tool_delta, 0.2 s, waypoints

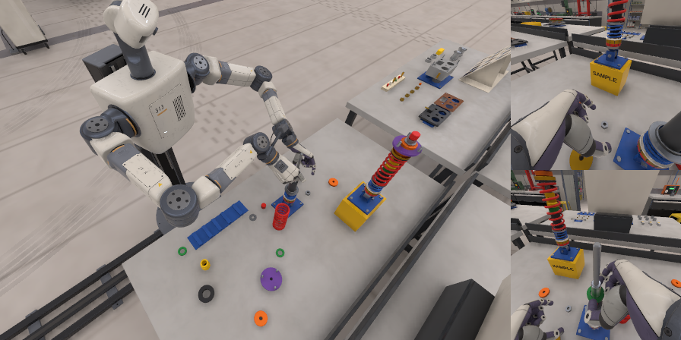R 180 737 540, 47 82 33, 58 0 -81, 18, tips 17 23 107, 17 68 108, 6 44 64, -10 42 57, -22 41 52. L 244 862 642, 1 82 -57, -100 0 -1, 48, tips 15 -4 124, 15 -90 126, 6 -44 74, -10 -40 66, -21 -39 59. Base. Camera 987, 2 80 60, 100 -3 0

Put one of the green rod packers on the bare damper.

R480500529500500500485t500502499i500496498m500500502r500500502l500500502 L500500500500500500501t500501500i500499500m500500500r500500500l500500500 B500500500
